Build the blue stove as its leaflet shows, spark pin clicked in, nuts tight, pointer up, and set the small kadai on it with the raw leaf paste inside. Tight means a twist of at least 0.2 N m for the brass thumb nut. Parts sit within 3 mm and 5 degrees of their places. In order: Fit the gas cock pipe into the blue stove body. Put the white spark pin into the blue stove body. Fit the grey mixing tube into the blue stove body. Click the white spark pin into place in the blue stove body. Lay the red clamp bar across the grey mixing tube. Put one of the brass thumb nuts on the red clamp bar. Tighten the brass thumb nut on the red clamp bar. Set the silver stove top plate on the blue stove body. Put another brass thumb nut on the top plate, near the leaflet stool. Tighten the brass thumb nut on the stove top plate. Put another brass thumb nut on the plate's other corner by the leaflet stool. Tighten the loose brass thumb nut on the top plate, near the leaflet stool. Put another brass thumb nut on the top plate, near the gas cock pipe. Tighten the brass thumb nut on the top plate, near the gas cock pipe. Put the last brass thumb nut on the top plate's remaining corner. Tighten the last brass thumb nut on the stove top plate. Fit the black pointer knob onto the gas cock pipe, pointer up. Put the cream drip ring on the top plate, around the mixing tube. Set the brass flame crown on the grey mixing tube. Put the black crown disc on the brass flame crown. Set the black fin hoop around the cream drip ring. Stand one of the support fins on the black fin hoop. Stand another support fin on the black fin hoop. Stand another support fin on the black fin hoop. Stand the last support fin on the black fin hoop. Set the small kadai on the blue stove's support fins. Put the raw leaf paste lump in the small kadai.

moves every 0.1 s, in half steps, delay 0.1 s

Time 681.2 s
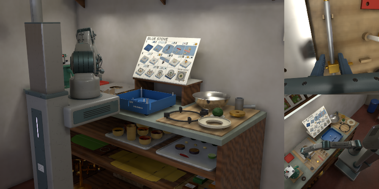C513 R413624784491599489435486425030e418525712

R500498500500500500470
hold
hold
hold
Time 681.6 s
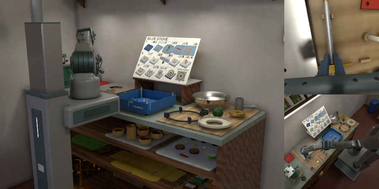C513 R413624784491599489435486425011e418525712

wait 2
R500466500
R503432497
R514402483
R527400460
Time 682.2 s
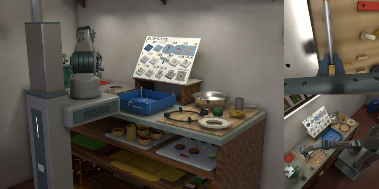C513 R414617784491599490435486425011e418521711

R548414432
R564436407
R573454395
R575462392
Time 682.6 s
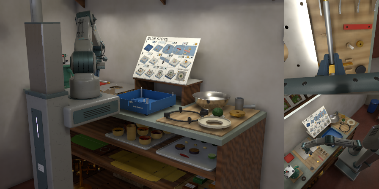C513 R422600772491599490435487425011e421499701

R574470391
R577476391
R578484389
R578490389
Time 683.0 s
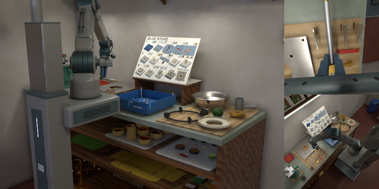C513 R438594750491599490435487425011e427482687

R577494388
R575494389
R575496389
R577496391
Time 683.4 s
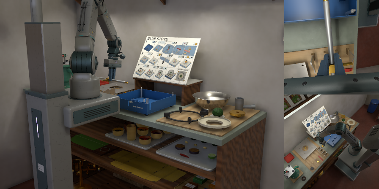C513 R454593727491599490435487425011e435472675

R577500391
R577506391
R574516391
R574524394
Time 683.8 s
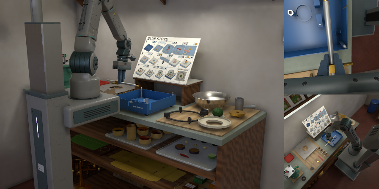C513 R470593704491599490435486425011e442467665

R573532395
R569536399499498501500
R553536421
R534534450500500500500
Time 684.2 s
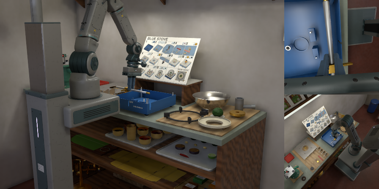C513 R485599682491599489436486425011e452467661

R516522477
hold
hold
hold
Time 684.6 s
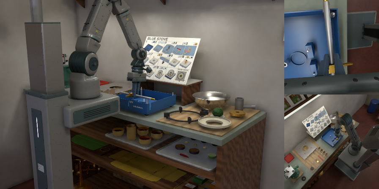C513 R490605675491599489436486425011e457469662

hold
R499514501
R496528502501500501500
R497526500
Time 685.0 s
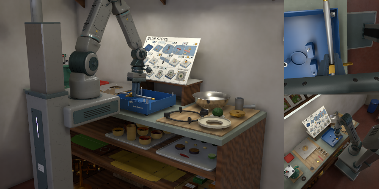C513 R490605675491599489436486425011e458470663

R500514500
R499508499
R500508500
hold
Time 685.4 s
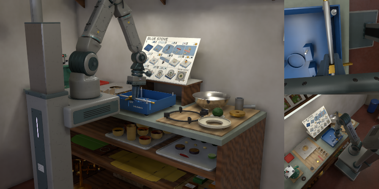C513 R490610675490599490436486425011e461472665

hold
hold
R500508500
R500520500
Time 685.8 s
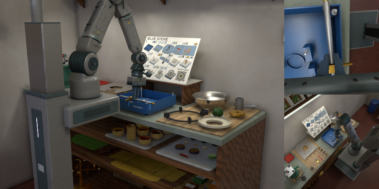C513 R490610675490599490436486425011e461472666

R500526500
R500524500
R499522499
R500520500
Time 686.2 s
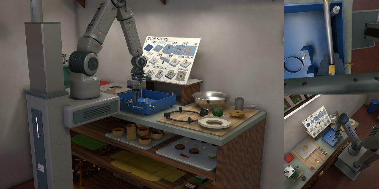C513 R489616675490599490436486425011e465475668

R500514500
R500508500
R500504500
hold
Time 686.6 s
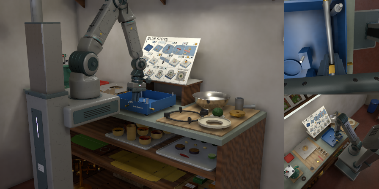C513 R490619675490599490436486425011e467478670

hold
hold
R500500500501500501515
R500500500501500501506
hold
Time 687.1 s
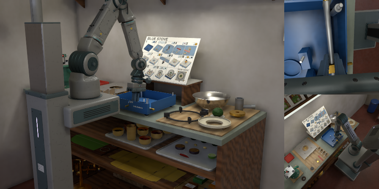C513 R490619675490599490436486425024e467478670

hold
R500482500
R500450500
R497416503
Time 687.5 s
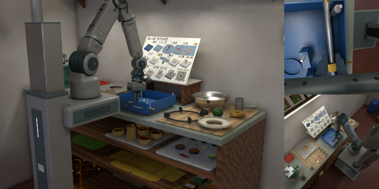C513 R490616675490599490436486424017e467477670

R492394509
R471408530500500497513
R441452562
R414492587501500499500
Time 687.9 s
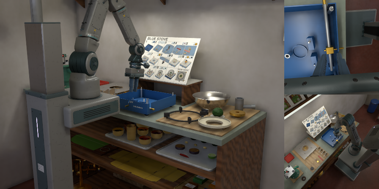C513 R486598679491599491436488424031e452466659

R407508597503500497500
R406510595504500496500
R404510597
R406510598504502498500
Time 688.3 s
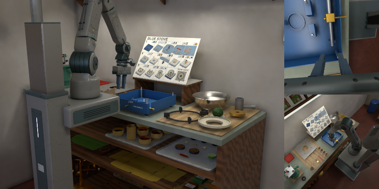C513 R466599699494600493436490424030e442466664

R406510598504500498500
R406510595504500496500
R407510597504500496500
R406510598
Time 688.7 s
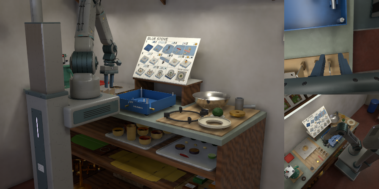C513 R446601720496600495435493424030e431471673

R406510598504500498500
R407510597506500497500
R406510595506500497500
R407510597504500498500
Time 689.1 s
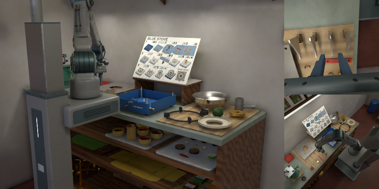C513 R427603740498600497435496424030e419478682

R406510598504500498500
R420514584503500497500
R445522558503500497500
R472522532
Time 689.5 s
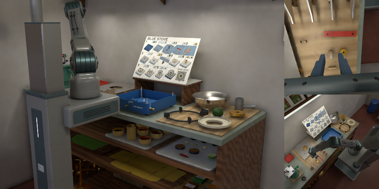C513 R408605758500600499435499424030e408489690

R490512513
hold
R501500499
hold
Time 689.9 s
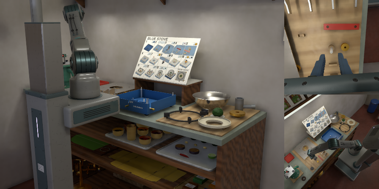C513 R406608761500600499435500424030e405493693

R501510499
R503528500
R503540500
R503538500
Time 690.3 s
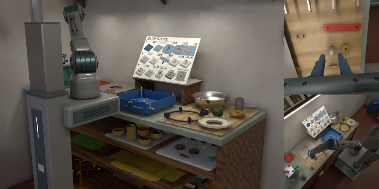C513 R406612761500600499435500424030e406494694

R500530500
R500528500
R500524500
R501520499
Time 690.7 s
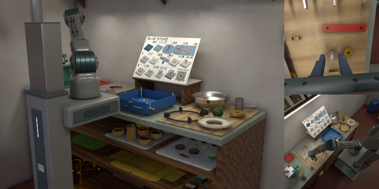C513 R407618761500600499435500424030e405498697

R501512499
R500506500
hold
R500498500500500500470
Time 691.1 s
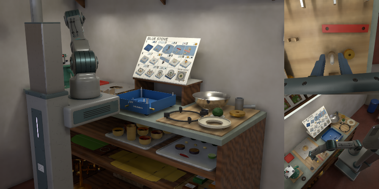C513 R407621761500600499435500424030e405500698

hold
hold
hold
hold
hold
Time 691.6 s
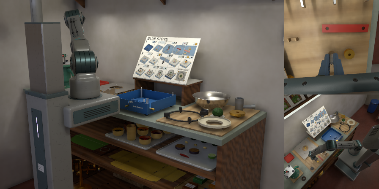C513 R407620761500600499435500424008e405500698

R500466500e510476487
R507432496
R539416479
R577426457500500500500
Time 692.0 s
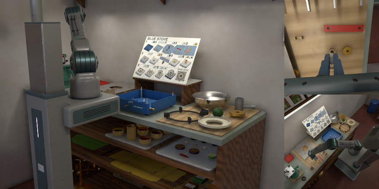C513 R408611760500600500435500424008e407496696

R602436445
R610444440
R613454437
R617466435
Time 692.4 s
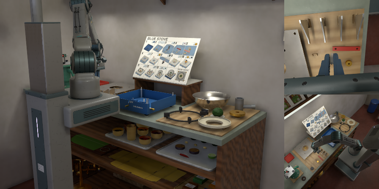C513 R429599749500600501435500424008e417482686

R620476435
R622484434
R622488434
R622490434
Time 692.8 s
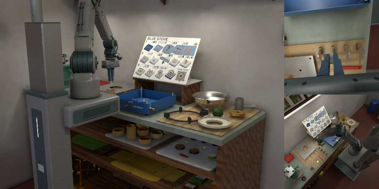C513 R454594735500600500435500424008e429474678

R620490435
R620494435
R620506435500498500500
R620518435
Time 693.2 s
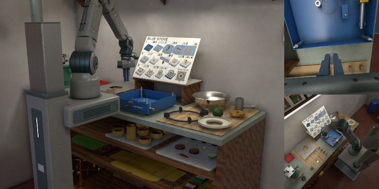C513 R479593722500600500435500424008e441471672

R619528437
R613534440
R587538453
R557538469
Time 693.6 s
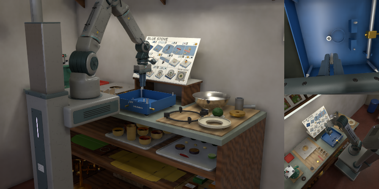C513 R503599709500600500435500424008e455474672

R525524485
R510508496
hold
hold
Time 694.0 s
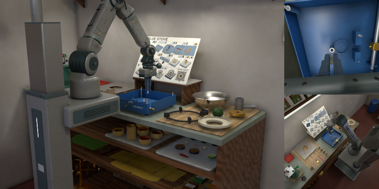C513 R508603706500600500436500424008e462477673

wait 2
R496528502
R496552502
R497550500
R500528500
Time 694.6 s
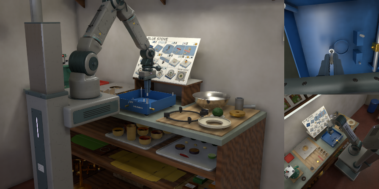C513 R508608706500600500436500424007e464480675

R497516500
R499514501
R500514500
R500512500
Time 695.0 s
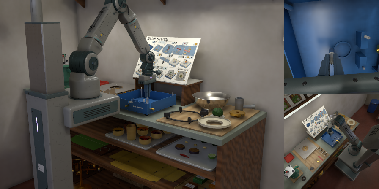C513 R508613706500600500435500424007e466482678

R500508500
hold
hold
R500500500
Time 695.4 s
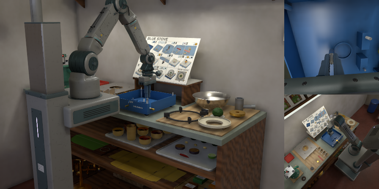C513 R508614706500600500435500424007e466483678

R500496500
R500494500
hold
hold
R500500500
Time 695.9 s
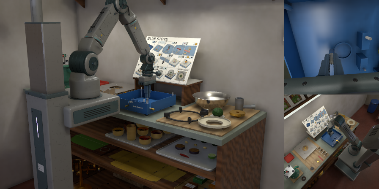C513 R508614706500600500435500424007e466483678

hold
hold
hold
R500500500
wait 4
R500500500500500500515
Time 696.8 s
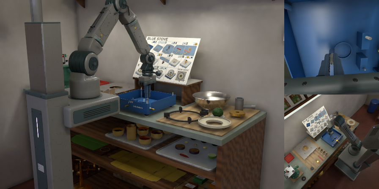C513 R508614706500600500436500424007e466483678

R500500500500500500514
hold
hold
R500482500
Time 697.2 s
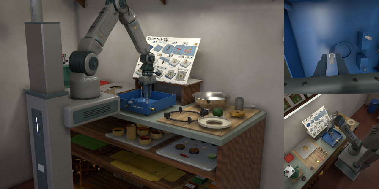C513 R508614706500600500435500424021e466483678

R500452500
R517432500
R545432499
R582448498
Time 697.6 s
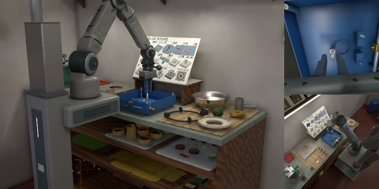C513 R510604706500600500436500424021e463479674

R609468496
R609484496
R592490497
R558492497
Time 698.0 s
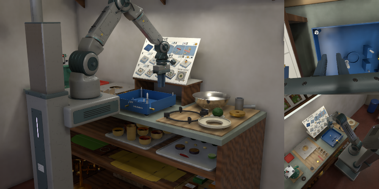C513 R530598705500600500436500424021e470481673

R525496499
hold
hold
hold
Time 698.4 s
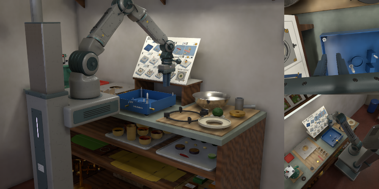C513 R536597705500600500436500424021e474484673

B499500502
B497500508
B494500517
B490500526
